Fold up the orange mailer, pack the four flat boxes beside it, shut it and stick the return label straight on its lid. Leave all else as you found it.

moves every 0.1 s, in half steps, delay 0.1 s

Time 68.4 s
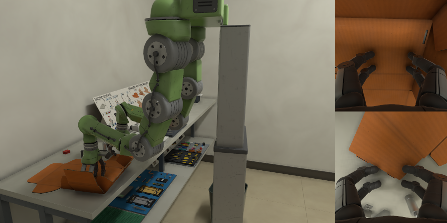C514 R427645591486599498411486456046t518468633i518530631m482530631r482470631e505587561 L412643518499600501476501403073t519544646i518455645m482455646r482544645e475586473

R496484487 Li500513502
R498480486t501507497 Lt500493500r500487500
R496476484 Lt500492500r500492501
R495470483t501507497 Lt500491500i500512501r500496501
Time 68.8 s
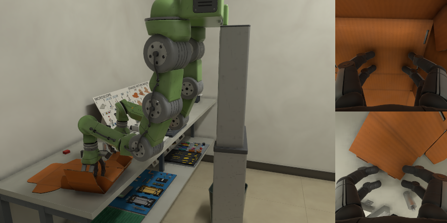C514 R427640591485599498411486456045t518469631i518530631m482530631r482470631e505587561 L412643518499600502476501403073t519545645i518456645m482456646r482534644e475586473

R494466479 Lm500501500r500498501
R491458476t500505498 Lt500491500r500500501
R490452471 Li500513501r500501502
R487448463 Lt500490500r500503502
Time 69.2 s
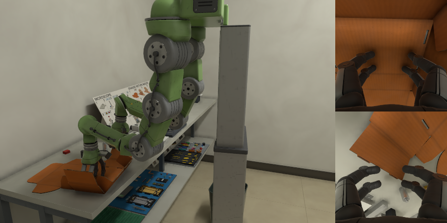C514 R426632587486599497411486456042t519472630i518530631m482530631r482470631e505586561 L412643518499600501476501403073t519545645i518456645m482456645r482534644e475586473

R485448454t500503499 Lr500505502
R482450448t500502499 Lt500490500m500502500r500506502
R481454441t500501500 Lt499489500r500508502
R481464436 Lr500510502
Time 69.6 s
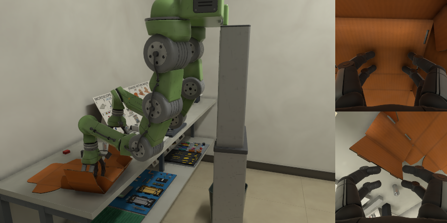C514 R424621577486599497411486457041t519473629i518530631m482530631r482470631e502584559 L412643518499600501476501403072t519544645i518457645m482456645r482535645e475586473

R480474434t500499501 Lr500511502
R480484434 Lr500513502
R481494436t500499501 Lr500514502
R481504436t500499501 Lr500516502
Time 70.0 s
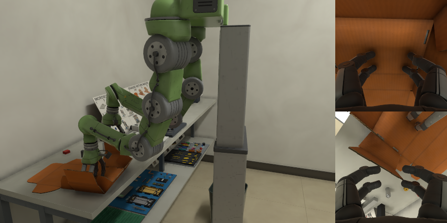C514 R420617563486599497411486457042t519472630i518530631m482530631r482470631e500583557 L412643518499600501476501403070t518544645i518457645m482457645r482535645e475586473

R481512439t500498501 Lt500489501r500517502
R482520440 Lr500519502
R482524443 Lt500489500r500520501
R485528449 Lr500520501
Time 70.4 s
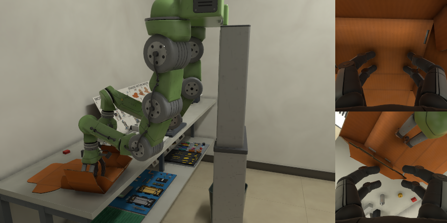C514 R417620551486599497411486457043t519471630i518530631m482530631r482470631e498584554 L412643518499600500476500403070t518543646i518458645m482458645r482539645e474586474

R486530456t500499501 Lm500499500r500519500
R488534470 Li500511502r500518500
R492540483t500498501
R495532494 Lt501490500
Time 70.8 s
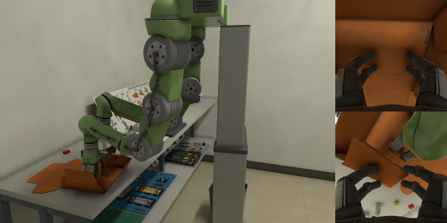C514 R416625543486599497411486456044t519472628i518532632m482530631r482470631e497585552 L412643518499600501476501403069t518542645i518457645m482457645r482549645e474586473

R494522503i500498499
Rt500496505i500497498 Lr500506500
Ri500496498 Lt500495500i500509501m500502500r500501502
Rt500495506 Li500510500m500508500r500490502
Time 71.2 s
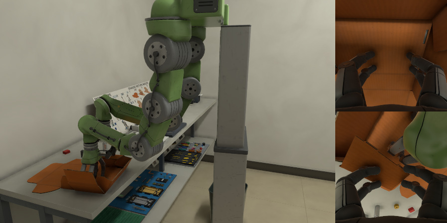C514 R416627543488599497411487456044t519472627i518532632m482530631r482470631e497585552 L412643518499600501476501403069t518541645i518456645m482458645r482553645e474586473

Rt500495507i500495497 Lt500492499i500514499m500513499r500483501
Lr500482501
Rt500494508 Lt500493499r500483501
Ri500494496 Lt500495500i500515500m500502500r500484501
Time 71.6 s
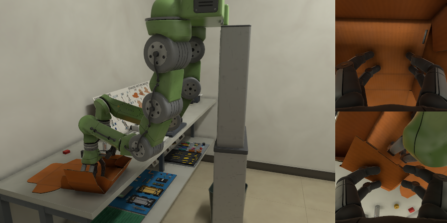C514 R416627542488599497411488456044t519472628i518532632m482530631r482470631e496585552 L412643517498600500476500403069t518539645i518454644m482469644r482551645e475586473

Rt499493509 Lt500496500i500514500m500499500r500486501
R498498521t500497504i500498498m500498499r500502499 Lt500498500i500512500m500497500r500488501
R506468544t500500502i500495498m500494498r500506498 Lt500499500i500511500m500496500r500489501
R511452567 Li500510501m500495500
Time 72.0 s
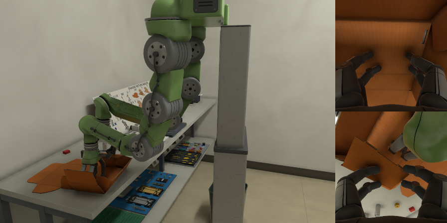C514 R416623546488599497411488456043t518471630i518530631m482528630r482472630e496584553 L412643517498600500476499403069t518539644i518454643m482469644r482552645e475586473

R517452583t500503499i500495498m500494499r500506499 Lt500500501i500509502m500494501r500490502
R520464591m500497500r500503500 Lt500500501i500507502m500493501r500491502
R519476597t500498501i500503501m500506502r500495502 Lt500501501m500493501r500492502
R493490583500496500500i500504501 Li500506502
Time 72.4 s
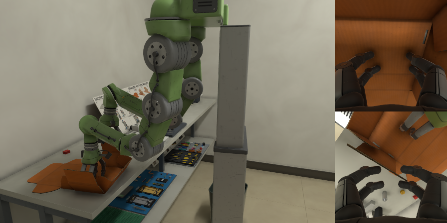C514 R421615565486599497411486457037t518473630i518527630m482524629r482476629e499583557 L412643518498600500476499403069t518540645i518455643m482466644r482553645e475586473

R447510558501486499500m500506501r500494501 Lm500495501
R412524538501478499500 Lt500500501r500491502
R400530531503476500500 Lt500499501i500507502m500497501r500490502
R404540527501482501500 Lm500498501
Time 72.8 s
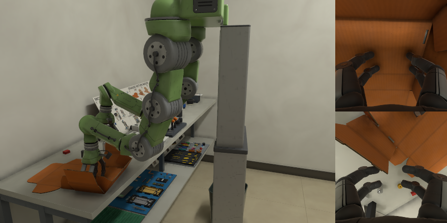C514 R404620575487599495418487444044t518470631i518530631m482530631r482470631e486579562 L412643518498600500476499403069t518540645i518455644m482465644r482553645e475586473

R413552524
R437570518501498501500 Li500508502r500489502
R473588509 Lt500498500
R496590501 Li500509501m500499500
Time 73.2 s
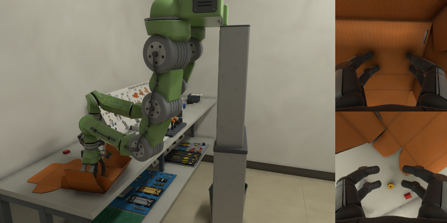C514 R394635578488599495420487442044t518470631i518530631m482530630r482470631e476576565 L412643518498600500476499403069t518540645i518455644m482465644r482553645e475586473

R501576499 Lr500488501
R501558499500500503500
R501546499 Lm500499501
R499530499 Li500508502r500489502
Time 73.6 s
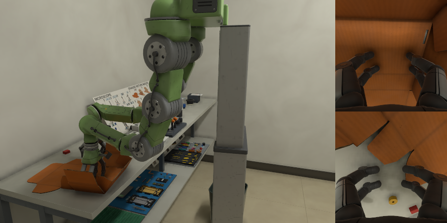C514 R395646578487599494420486442044t518470631i518530631m482530630r482470631e477578564 L412643518498600500476499403069t518540644i518455643m482465644r482553645e475586473

R496514496 Lt500499501m500498501r500490502
R496508490 Li500507502
R495508486 Lm500497501
R496508484
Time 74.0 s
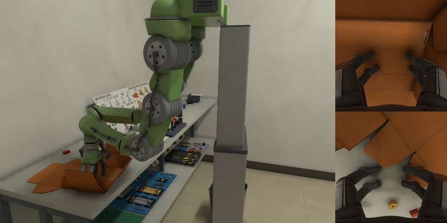C514 R394647577487599495420486442044t518471630i518530631m482530630r482470631e477577564 L412643518498600500476499403069t518540645i518455644m482465644r482553645e475586473

R495506483 Lm500498501
R496506484
Rt500501501 Li500508502r500489502
R500506489t500503501 Lt500498500i500508501m500499501r500488502
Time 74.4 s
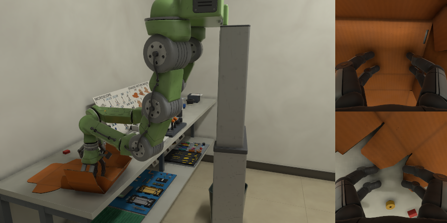C514 R393646576487599495420486441047t518467631i518530631m482530630r482470631e476577563 L412643518498600500476499403069t518541645i518456644m482465644r482553645e475586473

R500504489 Lt500497500i500509501
R502502490497502503500t500504501 Lr500487501
R502498490491502508500t501505500
R502492490488502514500
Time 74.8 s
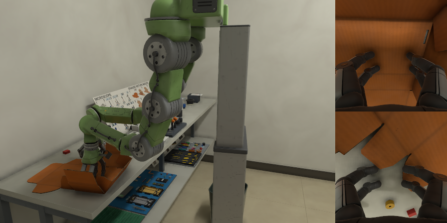C514 R393646575484598493421483441047t518467632i518530631m482530630r482470631e478578564 L412643518498600500476500403069t518541645i518456643m482465644r482553645e475586473

R502486490487502515500t501506498
R499478487490502512500t500508497
R496476484t500509497
R495478480499504499500t500510497
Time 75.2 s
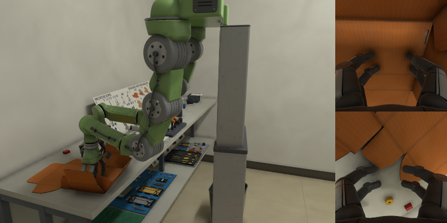C514 R394641575476596487423473442048t518466632i518530631m482530630r482470631e483581564 L412643518498600500476500403069t518541645i518456643m482465644r482553645e475586473

R492478474502504496500t500510496
R490480469502502493500t500511496
R488484464503502492500
R487490463505502490500t500509499
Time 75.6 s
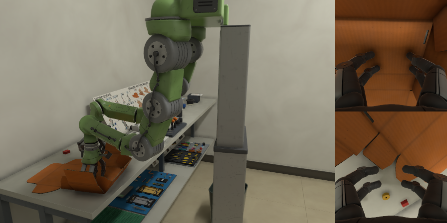C514 R393635571480597490422478442043t518471627i518530631m482530630r482470631e480579562 L412643518498600500476500403069t518541645i518456644m482465644r482553645e475586473

R487496463506502489500
R487500466506502492500t500501503 Li500508502m500498501r500488502
R487494468506502495500t500495502 Lt500498501r500489502
R490498469504502496500t500494502 Lt500499501i500508501m500498501r500490502
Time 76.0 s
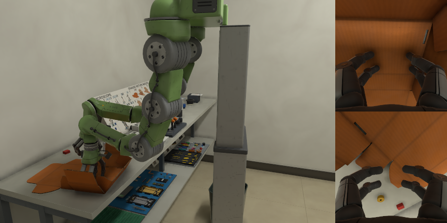C514 R391634564486599494420485442039t518475629i518530631m482530630r482470631e476577559 L412643518498600500476500403069t518540644i518455644m482464644r482552645e475586473

R491506467t500495501
R491514467
R488516470
R490518471
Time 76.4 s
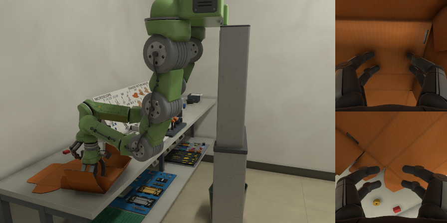C514 R389636557487599495420486442044t518471630i518530631m482530630r482470631e474576557 L412643518498600500476500403069t518540645i518455644m482465644r482553645e475586473

R491522473 Lt500498500i500508501m500499500r500489501
R491524476
R492528480 Lm500499501r500489502
R495532483 Lm500498501
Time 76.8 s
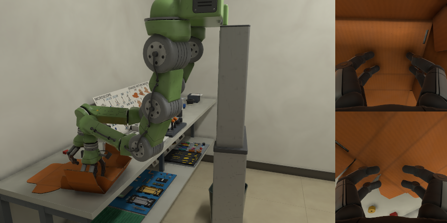C514 R388642551487599495420486442044t518470630i518530631m482530630r482470631e473575555 L412643518498600500476500403069t518540644i518455643m482465644r482553645e475586473

R495532486 Lt500499501i500507502r500490502
R495524491 Lm500497501
hold
R497504500
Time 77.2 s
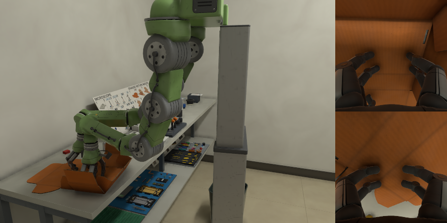C514 R388645550487599495420486442044t518470630i518530631m482530630r482470631e472575554 L412643518498600500476500403069t518540645i518455643m482465644r482553645e475586473

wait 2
R497502500
Lm500498501
R499502499
hold
R500502500
hold
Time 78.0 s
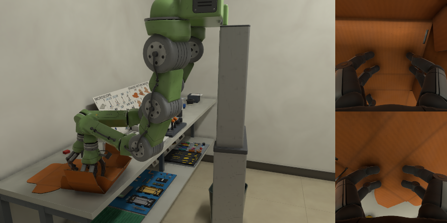C514 R388645550486599495420486442044t518470630i518530631m482530630r482470631e472575554 L412643518498600500476500403069t518540645i518455644m482465644r482553645e475586473

hold
R501478521
R507456546499498499500
R511458564
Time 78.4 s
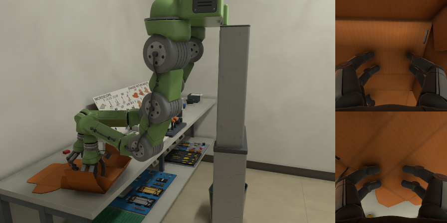C514 R388642553486599495420486442044t518470630i518530631m482530630r482470631e474576556 L412643518498600500476500403069t518540645i518455644m482465644r482553645e475586473

R513476573
R515486574
R515494574
R512508565498500504500 Lr500489502
